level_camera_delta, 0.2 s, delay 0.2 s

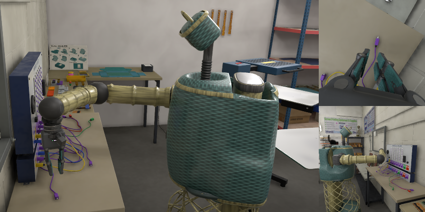R -360 599 1071, 5 99 -10, -91 1 -42, 24. Base. Camera 694, 2 30 95, 100 -5 0

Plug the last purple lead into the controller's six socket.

R504546480500492500500 B500500500
